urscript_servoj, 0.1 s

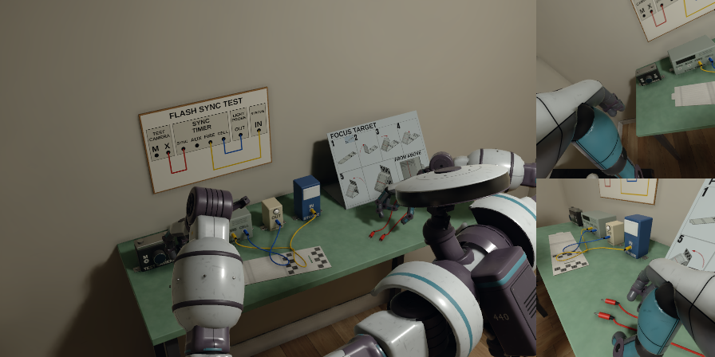R joints 146 105 -113 129 -76 49 -163, 518 -378 61, -11 49 -86, 98 20 -1, 39, tips 23 17 146, 22 99 147, 8 55 93. L joints 111 80 -36 121 85 -97 37, 592 424 325, 0 0 -100, -100 0 0, 119, tips 22 14 152, 30 -130 154, 6 -130 154. Torso joints 295. Base. Camera -294 1024 1162, 62 -61 -50, -72 -69 -6
servoj([2.5521, 1.8290, -1.9665, 2.2483, -1.3251, 0.8518, -2.8503]) # right
rq_move(171) # right
set_thumb([0.023, 0.017, 0.146]) # right
set_index([0.022, 0.099, 0.147]) # right
set_middle([0.008, 0.055, 0.093]) # right
servoj([1.9390, 1.3883, -0.6255, 2.1042, 1.4768, -1.6918, 0.6390]) # left
rq_move(0) # left
set_thumb([0.022, 0.014, 0.152]) # left
set_index([0.030, -0.130, 0.154]) # left
set_middle([0.006, -0.130, 0.154]) # left
set_torso([0.295])
set_base([0.000, 0.000, 0.0000])

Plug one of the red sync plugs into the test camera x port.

servoj([2.5542, 1.8246, -1.9692, 2.2364, -1.2921, 0.8587, -2.8856]) # right
set_middle([0.009, 0.054, 0.092]) # right
set_base([0.000, 0.000, -0.0001])
